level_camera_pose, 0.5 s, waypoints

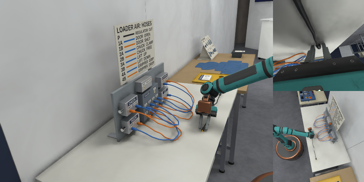R 319 634 1008, -33 70 -63, 89 0 -47, 24. Camera 650, -3 36 93, 100 8 0
R580658502467570437589500453024

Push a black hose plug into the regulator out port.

R580658502467571438588500453000
